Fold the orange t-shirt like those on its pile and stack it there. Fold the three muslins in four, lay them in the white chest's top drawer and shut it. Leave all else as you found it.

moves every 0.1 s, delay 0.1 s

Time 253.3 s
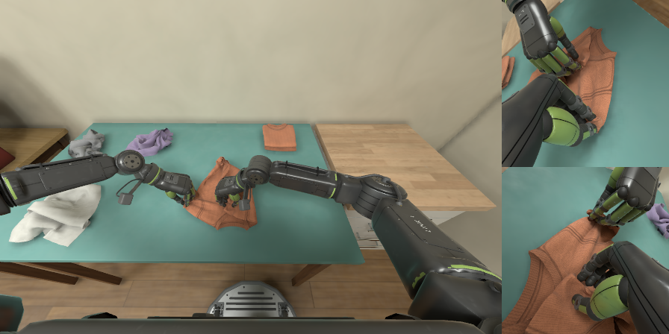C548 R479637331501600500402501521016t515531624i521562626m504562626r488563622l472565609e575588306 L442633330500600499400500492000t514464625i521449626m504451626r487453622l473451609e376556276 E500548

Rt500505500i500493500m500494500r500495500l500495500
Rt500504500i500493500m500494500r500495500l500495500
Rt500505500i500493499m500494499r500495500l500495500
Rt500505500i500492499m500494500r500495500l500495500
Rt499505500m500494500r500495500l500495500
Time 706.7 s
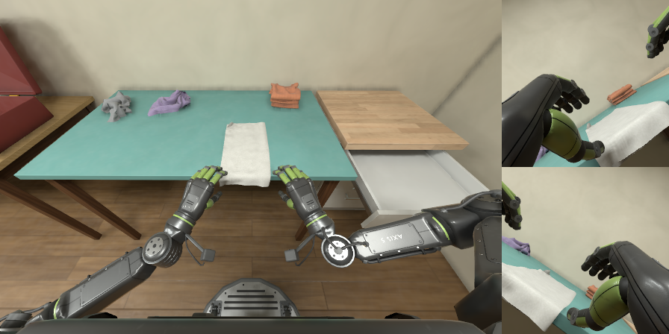C548 R521605330463550578479413545059t515510624i521584625m504584625r487584622l473587610e615573286 L476605330536550579479586454059t515490625i521417625m504416625r488416622l472414609e390611239 E500548

R500515500e501518500 L500516500e498519503
R500510500e501513500 L500510500e498515504
L500503500
hold
hold
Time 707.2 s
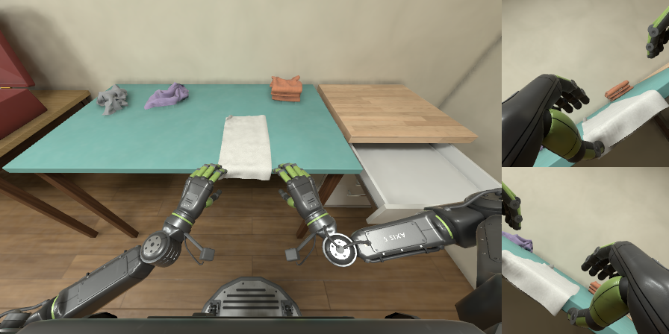C548 R521603330463550579479413545059t515510624i521584625m504584625r487584622l473587610e615571286 L476603330536550578479586454059t515490625i521417625m504416625r488416622l472414609e389610241 E500548

hold
hold
R499503501503500501500 L500502501503500498500
R497505502506500503500 L500504502506500497500
R496507503508500504500 L500507502508500496500
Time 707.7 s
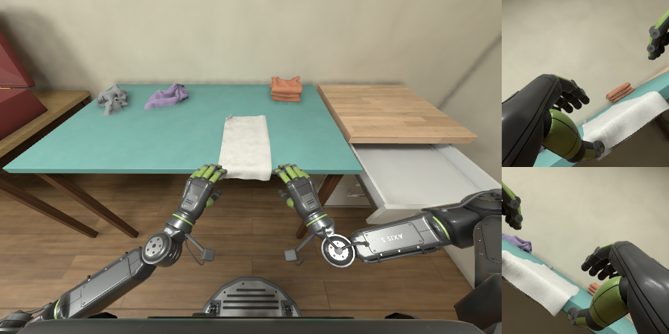C548 R521604330463547580480412542059t515510624i521584625m504584625r487584622l473587610e614572286 L476604331537547580480588457059t515490625i521417625m504416625r488416622l472414609e390611239 E500548

R496508504510499505500 L500509502510499496500e523518478
R496509504511499505500 L500511503511499495500e517512488
R496510504511500505500 L501511503511500495500e505504503
R495510504511500506500 L501510503512500495500
R494511504511499506500 L501509504512500494500
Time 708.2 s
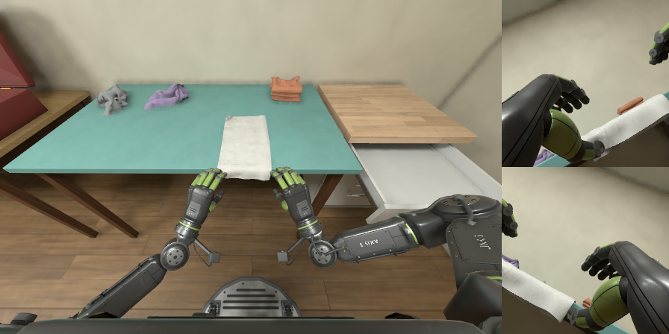C548 R519607333459529586487404526059t515510624i521584625m504584625r487584622l473587610e608581289 L476608332539530587488595473059t515490625i521417625m504416625r488416622l472414609e398618232 E500548

R495511504512499505500 L501509503512500494500
R495510504512500505500 L501509503512500495500
R495510504511500506500 L501509503512500495500
R495510505511500506500e483521499 L501510504512500495500
R495510505511500505500e483522497 L501510504512500495500
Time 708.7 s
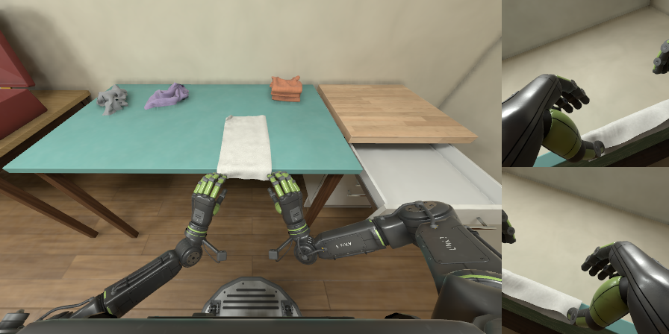C548 R516613335456502590499400502059t515510624i521584625m504584625r487584622l473587610e599591291 L477613334540502592499600498059t515490625i521417625m504416625r488416622l472414609e400619241 E500548

R496510504511500505500e482521496 L501510504511500495500
R496508504509499505500e485518496 L501508503509499496500
R497506503507499503500e489514496 L501505502507500497500
R499503501504500502500 L500502501504500498500
hold
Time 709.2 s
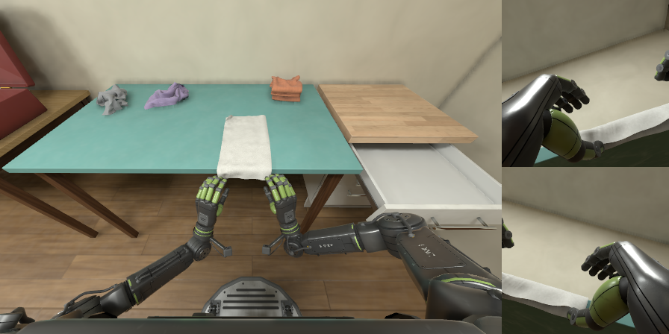C548 R514616337455483588507401485059t515510624i521584625m504584625r487584622l473587610e591602289 L477616336540483590507599516059t515490625i521417625m504416625r488416622l472414609e408623248 E500548

hold
R499499501t500497500i500503500m500503500r500503500l500502500 L500500502t500503500i500496500m500496500r500497500l500497500
R498499502500501499500t500496500i500504500m500504500r500504500l500504499 L500500504t500504500i500495500r500496500l501499501
R498499504 L500499506499501500500
R498499505499502500500 L500499507l501500500
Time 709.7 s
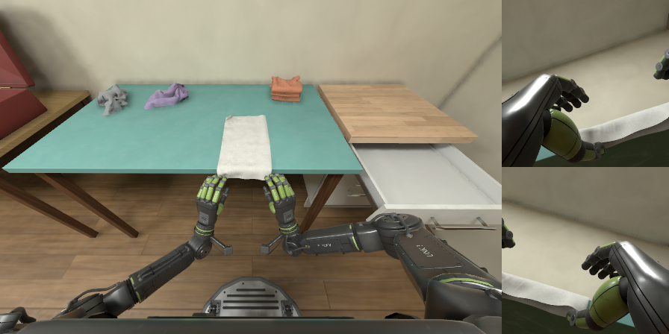C548 R513616338456483588508402484063t515508624i521586625m504586625r487586622l473589609e590602289 L477616337539482590507598516063t515492625i521414625m504414625r488413622l472411609e409623249 E500548

R498499506 L499500507500501501500m500499500l500498499
R498499505500501500500 L499500507
R499499506 L500499507500501500500
R499499506 L500499508
R499499506 L500500508
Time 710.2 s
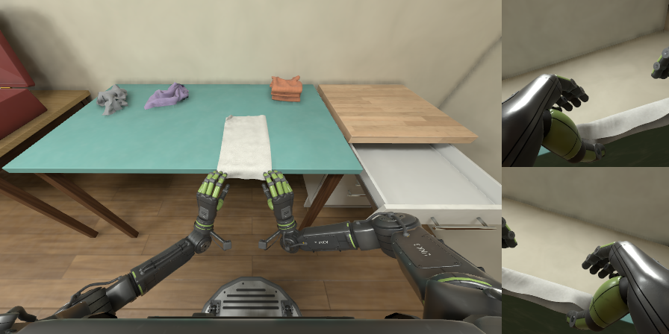C548 R512616342458483589507401485066t515506624i521587625m504588625r487588622l473588610e588603290 L477616342541483589507599515067t515494625i521412625m504412625r488412622l473413610e409623252 E500548

R499499507 L500500507
R500499508 L500499508
R500499508 L500499509
R500500508 L500499508
R500500508 L500499508
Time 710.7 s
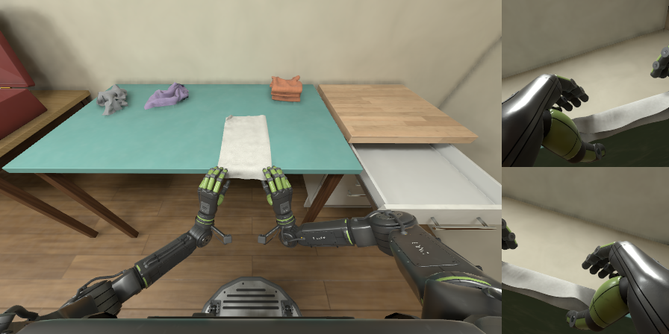C548 R512616345458483589507401485066t515506624i521587625m504588625r487588622l473588610e587602291 L477617346541483589507599515067t515494625i521412625m504412625r488412622l473413610e411623255 E500548

R500499508 L500499507
R500499507 L499499506
R500499505 L500499505
R500497503 L500497504
R500494502 L500494502
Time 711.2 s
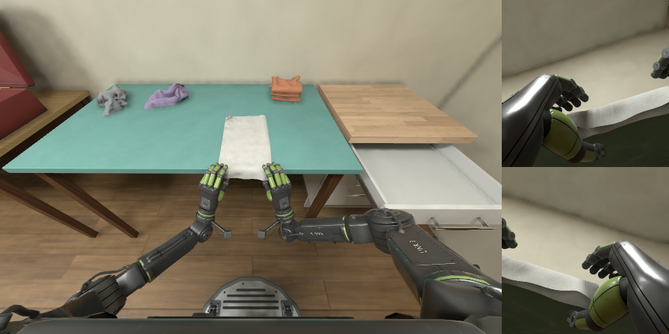C548 R512616350458483589507401485066t515506624i521587625m504588625r487588622l473588610e585602292 L477616350541483589507599515067t515494625i521412625m504412625r488412622l473413610e412623258 E500548

R500491501 L500491501
R500490500 L500490500
R500490499 L500490499
R500492498 L500492498
R501493497 L500494497
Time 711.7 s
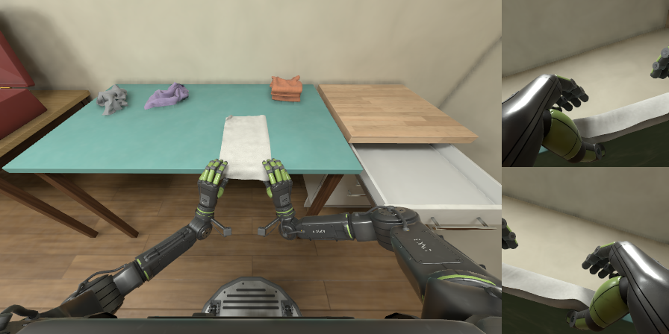C548 R512612350458483589507401485066t515506624i521587625m504588625r487588622l473588610e587600293 L477612351541483589507599515067t515494625i521412625m504412625r488412622l473413610e411622258 E500548

R501495494 L500496494
R500497492 L500497492
R500498490 L500498491
R500498491t501502501 L501497491
R500496494e502497501 L501495493
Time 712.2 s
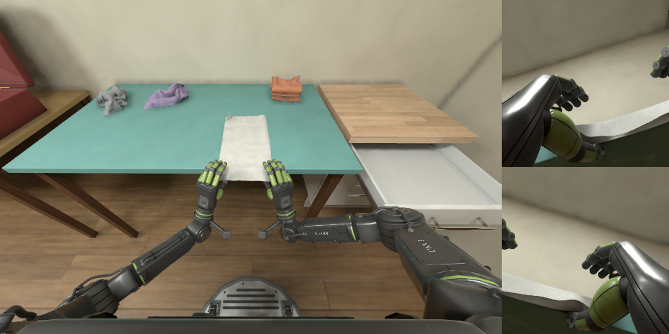C548 R512610347458483589507401485067t515505624i521587625m504588625r487588622l473588610e589600292 L477611347541483590507599515067t515494625i521412625m504412625r488412622l473413610e410622256 E500548

R500494496e502495502 L500494496
R500494498 L500494498
R500495499 L500495499
hold
hold
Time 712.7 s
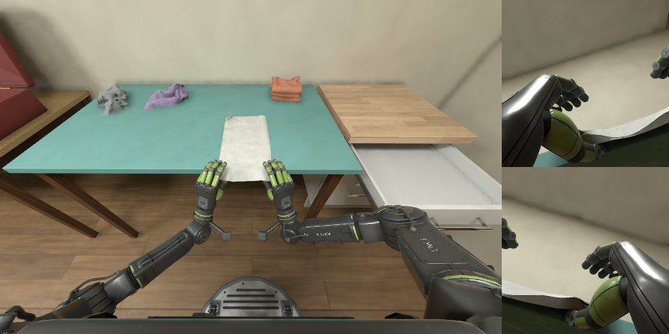C548 R512608346458483589507401485066t515506625i521587625m504588625r487588622l473588610e590598292 L477609346541483589507599515067t515494625i521412625m504412625r488412622l473413610e408622254 E500548

hold
Rt500503499i500494500m500495500r500495500l499498500 Lt500496500i500506500m500505500r500505500l499501499
Rl499498500 Ll499501499
Ri500494500m500495500l499499499 Li500506500m500505500r500505500l499500499
Rt499505500i500495500m500495500r500495500l499502499 Lt500496500i500505500m500505500r500505500l499498498
Rt499505500i500495500m500495500r500495500l499503498 Lt500496500i500505500m500505500r500505500l499497498
Rt500505500i500495500m500495500r500495500l499506498 Li500505500m500505500r500505500l499495498
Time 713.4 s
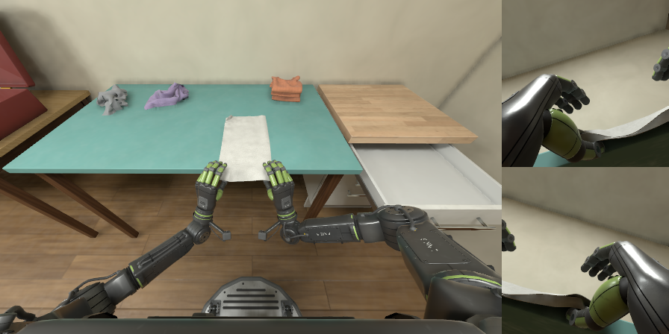C548 R512608346458483589507401485058t515509624i521581625m504583625r487583622l473583611e590598292 L477609346541483589507599515058t515491625i521418625m504417625r488417622l473417611e408622254 E500548

Rt500505500i500495500m500495500r500495500l499508498 Lt500496500i500505500m500505500r500505500l500494499
Rt500505500i500495500m500495500r500495500 Lt500496500i500505500m500505500r500505500
Ri500495500m500495500r500495500 Lt500496500i500505500m500505500r500505500l500498500
Rt500504500i500496500m500495500r500495500 Lt500496500i500504500m500505500r500505500
Rt500504500i500496500m500495500r500494500 Lt500496500i500504500m500505500r500505500
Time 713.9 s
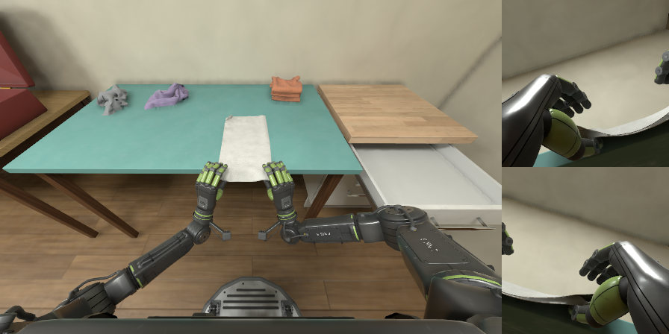C548 R512608346458483589507401485041t515517624i521573625m504574625r487575622l472590609e590598292 L477609346541483589507599515043t515484625i521427625m504426625r488425622l473410609e408622254 E500548

Rt500504500i500496500m500495500r500494500 Lt500496500i500504500m500505500r500505500
Rt500503500i500496500m500495500r500494500 Lt500495500i500504500m500505500r500505500
Rt500503500i500496500m500495500r500494500 Lt499495500i500504500m500505500r500505500
Rt500503500i500496500m500495500r500494500 Lt499495500i500504500m500505500r500505500
Rt500503500i500496500m500495500r500494500 Lt500495500i500504500m500505500r500505500
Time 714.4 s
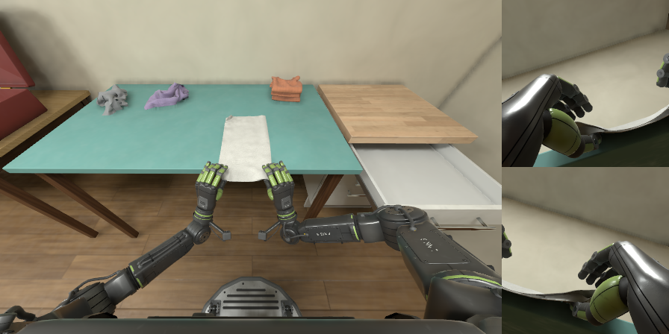C548 R512608346458483589507401485030t515522624i521567625m504566625r487566622l472590609e590598292 L477609346541483589507599515030t515478625i521433625m504433625r488433622l472410609e408622254 E500548

Rt500504500i500496500m500495500r500494500 Lt500495500i500504500m500505500r500505500
Ri500496500m500495500r500494500 Lt500495500i500504500m500505500r500505500
Rt500504500i500496500m500495500r500494500 Lt500495500i500505500m500505500r500505500
Rt500504500i500495500m500495500r500494500 Lt500495500i500505500m500505500r500505500
Rt500504500i500495500m500495500r500494500 Lt500495500i500505500m500505500r500506500
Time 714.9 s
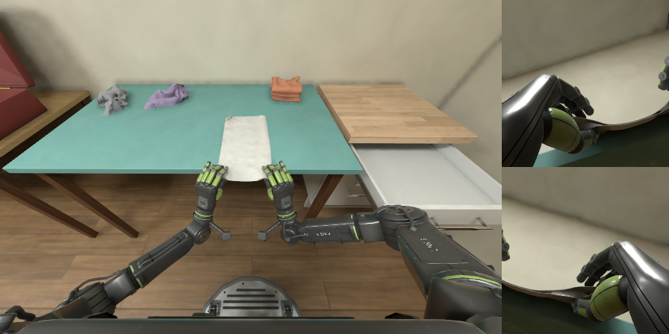C548 R512608346458483589507401485018t515526624i521561625m504559625r487557622l472590609e590598292 L477609346541483589507599515016t515471625i521439625m504441625r488441622l472410609e408622254 E500548

Rt500504500i500495500m500495500r500494499 Lt500495500i500505500m500505500r500506500
Rt500504500i500495500m500495500r500494499 Lt500495500i500505500m500505500r500506500
Rt500504500i500495500m500495500 Lt500495500i500505500m500505500r500506500
Rt500504500i500495500m500494500r500497500 Lt500495500i500505500m500505500r500506500
Rt500504500i500495499 Lt500495500i500505500m500505500
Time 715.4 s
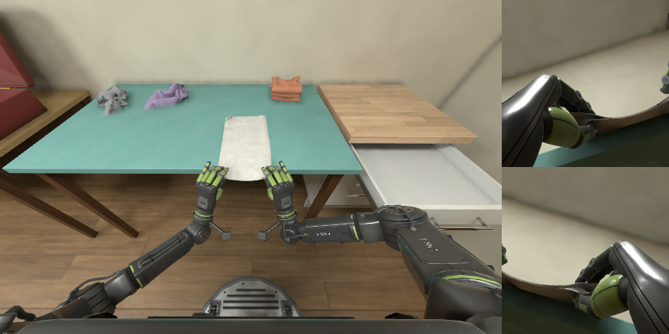C548 R512608346458483589507401485005t515532624i521553626m504551626r487548621l472590609e590598292 L477609346541483589507599515001t515464625i521446626m504448626r488449622l472410609e408622254 E500548

Rt499504500i500495499 Lt500493499i500506498
Rt499505500i500496499 Lt500491499
Rt500506500m500498499 Lt500491497m500503498
Rt500507499 Lt501483495i499506498m500506497
Rt500509497i499495498m500496498 Lt502476491i498510496m501508495
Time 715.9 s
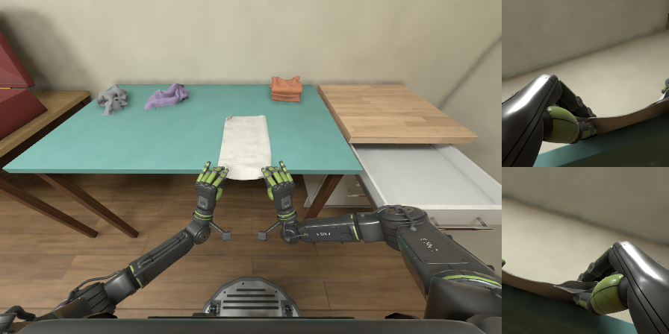C548 R512608346458483589507401485000t515534625i522550625m504549626r487547621l472590609e590598292 L477609346541483589507599515000t515465626i522451625m504450627r488453622l472410609e408622254 E500548

Rt501517494i498491496m500495497 Lt502475491m501508496
Rt502522492i498488495m501493496
Lt503476491
hold
hold
R501500499 L500500499
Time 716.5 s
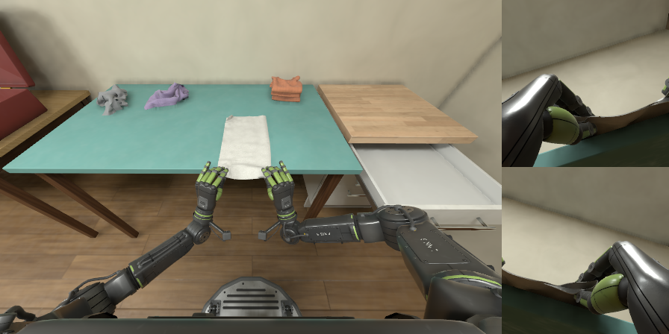C548 R512608346458483589507401485000t515537625i521550625m504549626r487547621l472590609e590598292 L477609346541483589507599515000t514463626i520450625m504450627r488453622l472410609e408622254 E500548

hold
R500500499 L500500499
R500500499 L500500499
R500500499
R500500499
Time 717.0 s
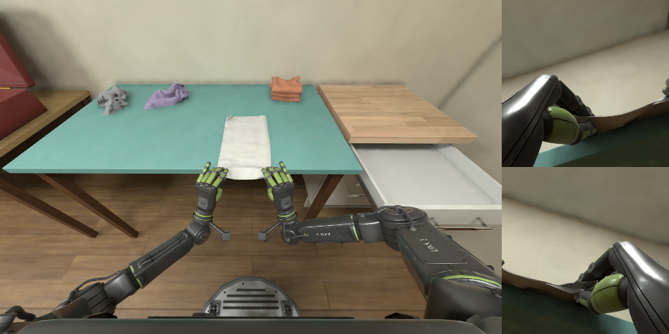C548 R512609345458483589507401485000t515537625i521550625m504549626r487547621l472590609e590599292 L477609346541483589507599515000t514463626i520450625m504450627r488453622l472410609e408622254 E500548

R500500499 L500500499
R500500499
R500500499
R500500499 L501500499
R500500499
R501500499 L500500499
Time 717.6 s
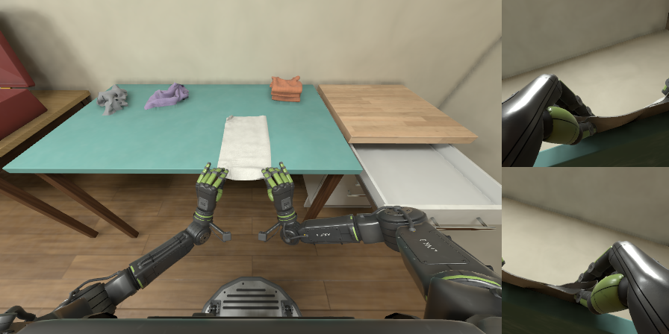C548 R512609345458483589507401485000t515537625i521550625m504549626r487547621l472590609e590599292 L477610346541483589507599515000t514463626i520450625m504450627r488453622l472410609e409622254 E500548

R501500499
R500500499
R500500499 L500500498
R500500499501501500500
R500500499
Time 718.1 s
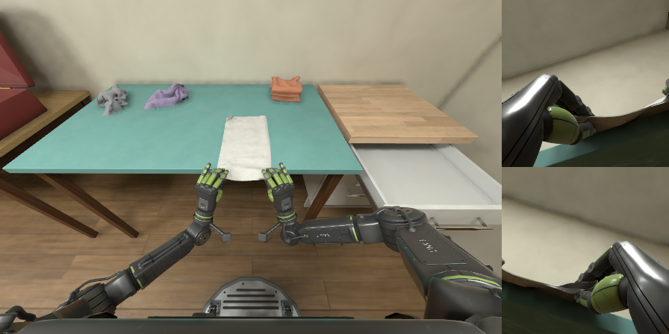C548 R512610345458483589507401485000t515537625i521550625m504549626r487547621l472590609e590599292 L477610345541483589507599515000t514463626i520450625m504450627r488453622l472410609e409622254 E500548

R500500499500500500500
L500500499
hold
R500500499
L500499500
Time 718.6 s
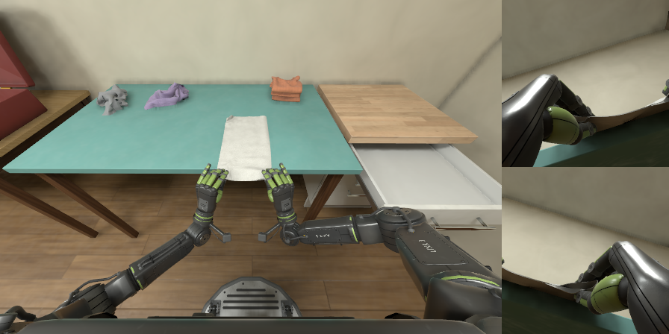C548 R512610345458483589507402484000t515537625i521550625m504549626r487547621l472590609e590600292 L477610345541483589507599515000t514463626i520450625m504450627r488453622l472410609e409622254 E500548

R500499499
hold
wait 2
Le506505494
Le514510486
Le518512482
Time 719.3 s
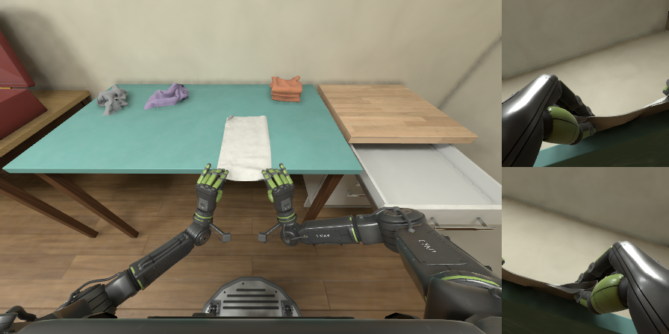C548 R512610345458483589507402484000t515537625i521550625m504549626r487547621l472590609e590600292 L477610345541483589507599515000t514463626i520450625m504450627r488453622l472410609e410623253 E500548

Le519511483
Le520510484
Le521509485
R500496500499500499500 L501497499499500501500e517506486
R500491500496500498500 L501492499496500502500e507503488
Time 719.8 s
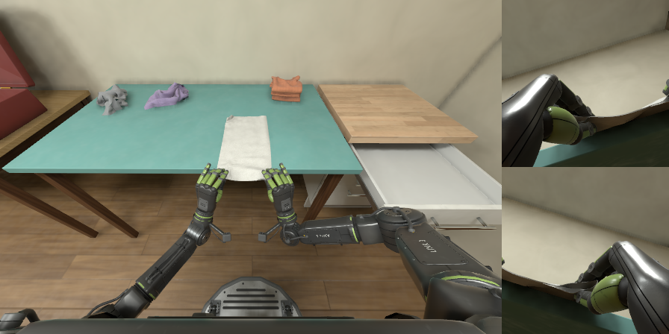C548 R512610345458483589507402484000t515537625i521550625m504549626r487547621l472590609e590600292 L477610345541483589507599515000t514463626i520450625m504450627r488453622l472410609e420628244 E500548

R500485500492500497500 L499485500493500503500e498500487
R500480500490500496500 L499479501490500504500
R501476501488500495500 L500475501488500505500
R501474502488500494500 L499474501488500506500
R500472504488499494500e519474501 L499473503488500506500
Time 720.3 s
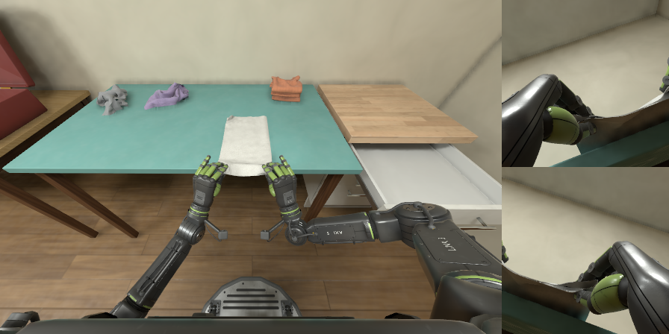C548 R512604345458497591502400497000t515537625i521550626m504549626r487547621l472590609e598592291 L477604346542497591502600503000t514463626i520450625m504450627r488453622l472410609e420629237 E500548

R499471506487499494500e517472502 L500472506487500506500
R499470508487500494500e515473501 L500470508487500506500i500512495
R500469509488500494500e512472502 L500470510488500506500
R500469510488500494500e510471503 L500470510488500505500
R500469510489500495500e508471503 L500470509488500505500
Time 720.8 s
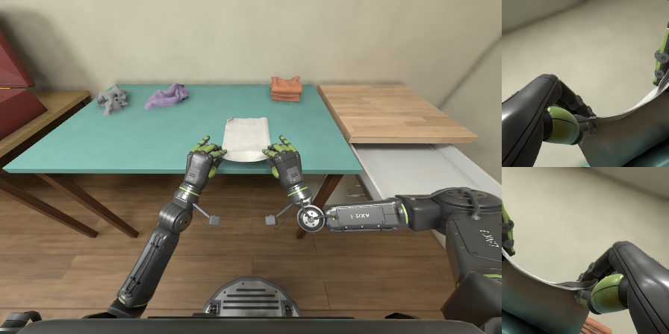C548 R512588349459526587489404524000t516537625i521550626m504549626r487547621l472590609e607577292 L477588349541526587489597477000t515463626i522450626m504450627r488453622l472410609e424630240 E500548

R500469509490500495500e506471503 L499470509489499505500e510497537
R499470508490500495500e504471503 L499470509490499505500
R499470508490500496500e503469503 L499469508490500505500
R499470508490500496500e501467503 L499469508491500504500e494482549
R499469508491500496500e500466502 L499470508491500504500e488476550
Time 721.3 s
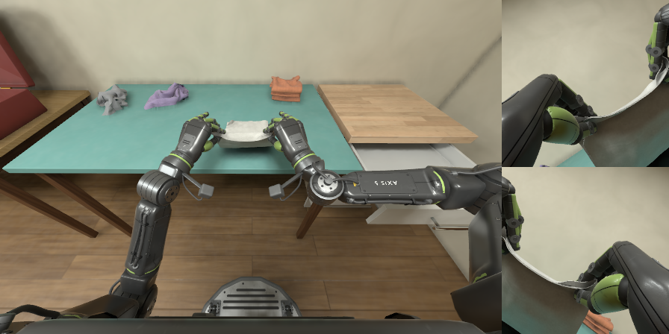C548 R512572354462547580480412542000t516537625i521550626m504549626r487547621l472590609e610561294 L477572354537547580480588458000t515463626i523450626m504450627r488453622l472410609e429627261 E500548

R499469507492500496500e499466501 L499470507491500504500e492473549
R499469505492500496500 L499469506492500504500
R500469504492500496500 L500469504493500504500
R500469502493500497500 L500469502493500503500
R500469500494500497500 L500469501494500503500
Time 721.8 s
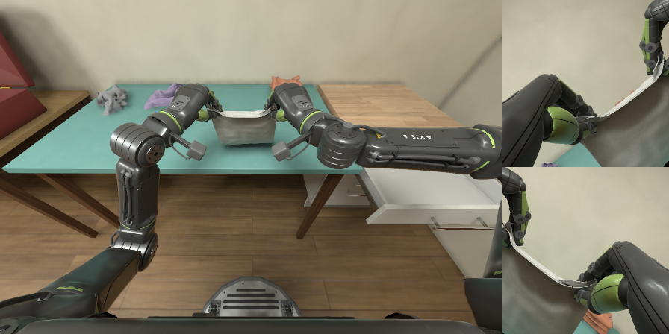C548 R512556357466562571474421556000t516537625i521550626m504549626r487547621l472590609e610543293 L476556357533562571474579444000t515462626i523450626m504450627r488453622l472410609e426613286 E500548

R500469499494500497500e496470494 L500468499495500502500
R500469499495500497500e496470493 L500468498495500502500
R499469499495500498500e495473493 L499468499495499502500
R499469498495500498500 L500468499495500502500
R500469498495500498500 L500469498496500502500e499462520
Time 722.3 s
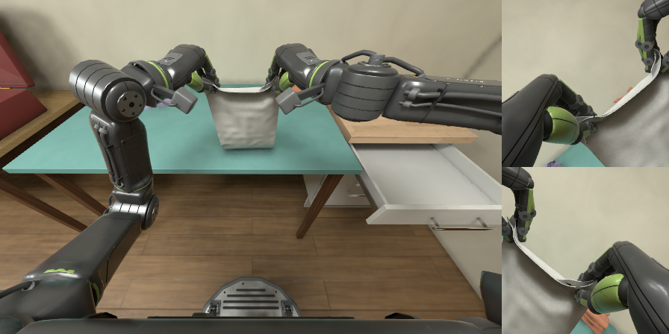C548 R512540357469571564470429564000t516537625i521550626m504549626r487547621l472590609e608527290 L477540357530571564470571436000t515462626i523450626m504450627r488453622l472410609e428594304 E500548

R500469498496500498500 L500469497496500502500e491460516
R500469496496500497500 L499469496496500502500e493460513
R499469494495500497500 L499469495496500502500e503462512
R500469492495501498500 L500469492495500502500e507462511
R501470487496500498500 L500469487495500502500i497512495e496460507
